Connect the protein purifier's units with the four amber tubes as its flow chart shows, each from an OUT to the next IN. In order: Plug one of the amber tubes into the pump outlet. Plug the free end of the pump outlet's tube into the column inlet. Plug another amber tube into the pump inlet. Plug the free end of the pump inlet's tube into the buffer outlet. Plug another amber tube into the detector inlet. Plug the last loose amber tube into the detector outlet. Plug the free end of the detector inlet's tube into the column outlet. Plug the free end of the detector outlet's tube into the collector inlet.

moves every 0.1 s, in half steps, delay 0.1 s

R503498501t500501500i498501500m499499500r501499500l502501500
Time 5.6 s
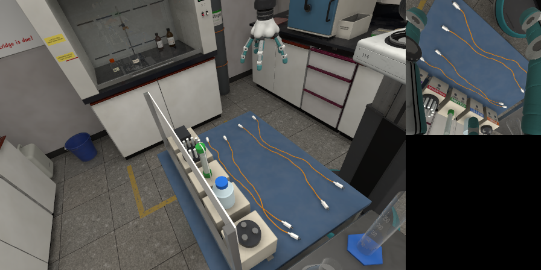C541 R552592467500600500520500402158t500410647i585472647m553573647r447573647l415472647e631474437

Rt500503500i495502501m497496501r503496501l505502501
Rt500524507i485505505m491487505r509487505l515505505
Rt500524506i485505504m491487504r509487504l515505504
Rt500524506i485505504m491487504r509487504l515505504
Rt500515502i485505503m491487503r509487503l515505503
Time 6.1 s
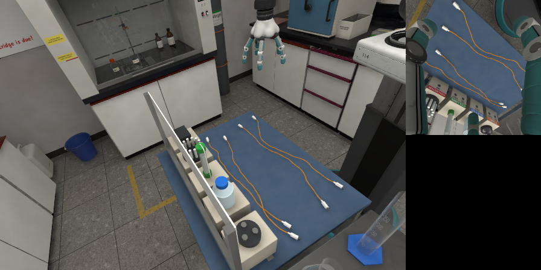C541 R552592467500600500520500402137t500428652i574476650m546563650r454563650l426476650e631474437

Rt500511501i485505502m491487502r509487502l515505502
Rt500507499i485505501m491487501r509487501l515505501
Rt500506499i486504500m491488500r510487500l514504500
Rt500506498i489503499m493491499r510488499l511503499
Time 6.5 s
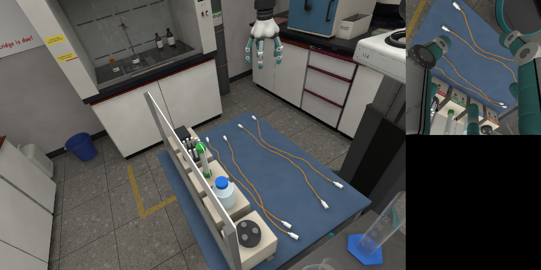C541 R552592467500600500520500402102t500444654i557482653m536549653r464549653l443482653e631474437

Rt500509498i492503499m494493499r509488499l508503499
Rt500509497i494502499m496494499r509488498l506502499
Rt500510496i494502498m496495498r509488497l506502498
Rt500509495m497496498r509488496
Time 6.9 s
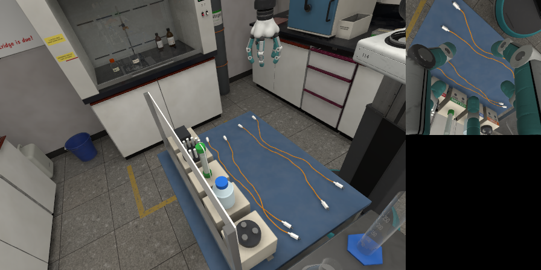C541 R552592467500600500520500402075t500454651i546485652m528539652r475535652l454485652e631474437

Ri496501498m497497498r508488496l504501498
Rt500503498i496501498m497497498r508488495l504501498
R504498501i496501498m497496498r508489495l504501498
Ri496502498m498496498r508489494l504502498
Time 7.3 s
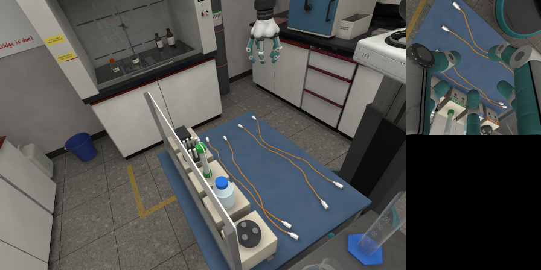C541 R552592467500600500520500402054t500463646i540487650m524534649r485521647l460487650e631474437

Ri496501498m498497498r508489493l504501498
Rr508490492
Rr507490492
Rr507490491 B500499500
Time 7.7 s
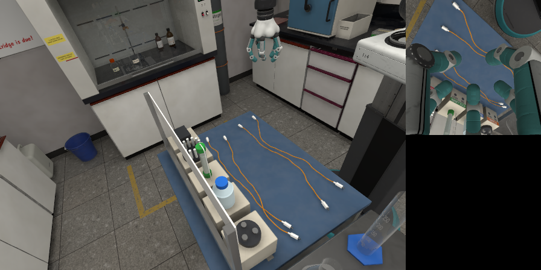C541 R552592467500600500520500402040t500463646i536488647m522530647r494508640l464488647e631473437

Rr506491491 B502491500
Rr506491491 B504476500
Rr506492490 B507461500
Rr506492490 B508450500
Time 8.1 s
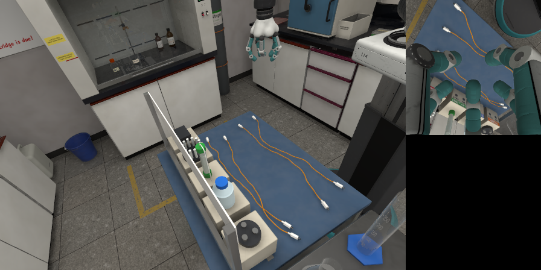C541 R551592469500600501520501402036t500463646i535488647m521530647r502497629l465488647e630473441

Rr505493490 B510444501
Rr505493489 B510444501
Rr505494489 B509449500
Rr504494489 B507459500
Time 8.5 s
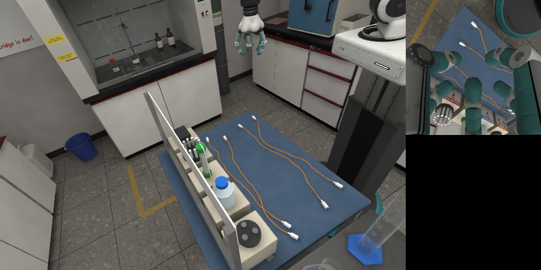C541 R541593493500600500520500402043t500463646i535488647m521530647r508488618l465488647e621474463

Rr503496490 B505472500
Rr502497492 B502487500
Rr501499494
Rr500500495
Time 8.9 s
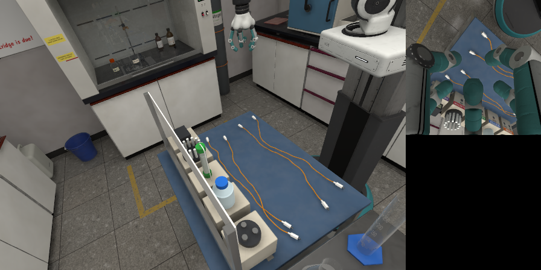C541 R536593506500600500520500402047t500463646i535488647m521530647r513483606l465488647e617473475

Rr500500495
Rr500500495
Rr500500495
Rr500500495
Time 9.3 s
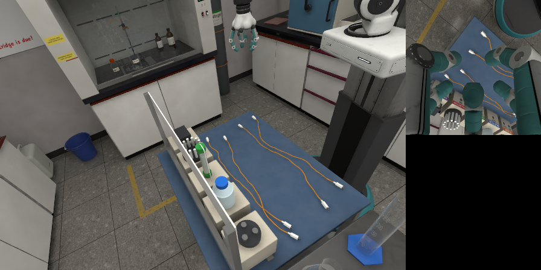C541 R537592504500600500520500402048t500463646i535488647m521530647r513482600l465488647e616474475

Rr500501496
Rr500501497
hold
Rt500506500i494502500m496495500l506502500
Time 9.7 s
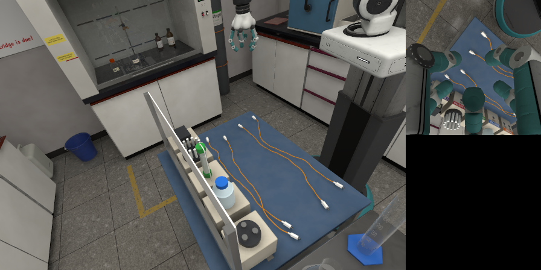C541 R537592505500600500520500402047t500463646i535488647m521530647r513483594l465488647e616474475

Rt500509500i492503499m496495501l506502501
Rm496495501l506502501
Rt500504500i496502500m497495501l506502501
Rm497495501l506502501
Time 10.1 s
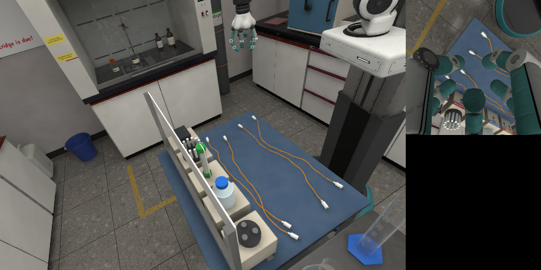C541 R537592505500600500520500402039t500471646i529490646m518526648r513483593l470490648e616473475

Rm496495500l506502500
Rm496495501l506502501
Rm496495500l506502500
Rm496495500l506502500
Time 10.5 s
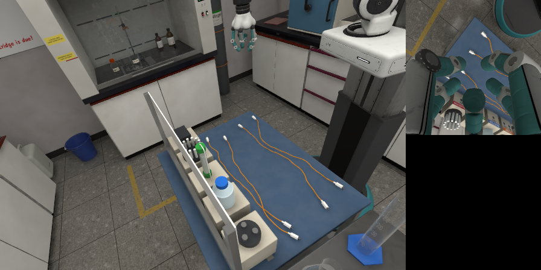C541 R537592505500600500520500402034t500472646i527491647m515520649r513483593l476492649e616473475

Rm495493499l508503499
Rm495493498l508503498
Rm496494498l507503498
hold
